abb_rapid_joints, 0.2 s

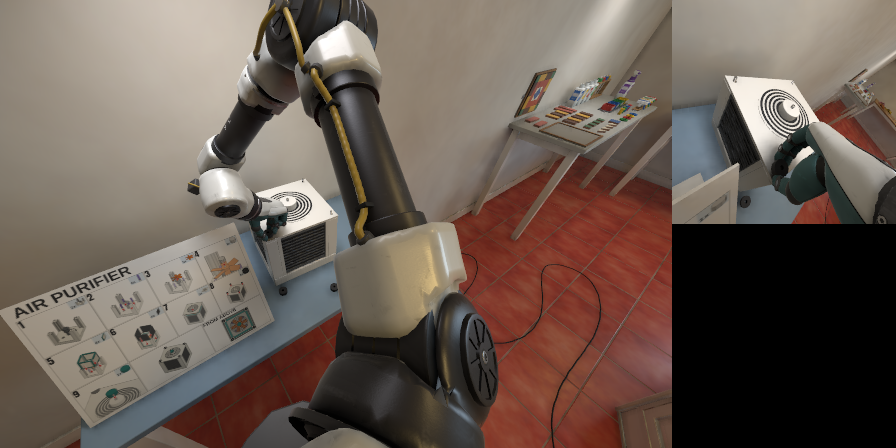R joints -39 142 102 -91 58 -49, 400 -438 223, 0 0 -100, 1 -100 0, 16, tips 13 29 124, 24 61 125, 7 60 125, -10 42 56, -22 42 51. Torso joints 356. Base. Head -64 42. Camera 42 -80 703, 31 -66 -68, -90 -44 3
MoveAbsJ [-39.0,141.8,101.6,-90.8,57.7,-49.3], vmax, fine, tool0;
g_MoveTo 16.3;
Set_thumb [13.1,29.1,124.0];
Set_index [24.3,60.6,125.0];
Set_middle [7.2,60.2,125.2];
Set_ring [-10.0,42.4,56.0];
Set_little [-21.8,41.8,50.8];
Set_torso [356.3];
Set_base [0.0,0.0,0.0];
Set_head [-63.9,42.0];

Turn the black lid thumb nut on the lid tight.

MoveAbsJ [-38.9,141.7,101.6,-90.9,57.6,-49.6], vmax, fine, tool0;
g_MoveTo 15.2;
Set_thumb [13.1,28.1,124.0];
Set_index [24.3,62.6,125.0];
Set_middle [7.2,62.2,125.2];
Set_ring [-10.5,41.9,56.5];
Set_little [-21.3,41.5,51.0];
Set_head [-63.8,42.0];
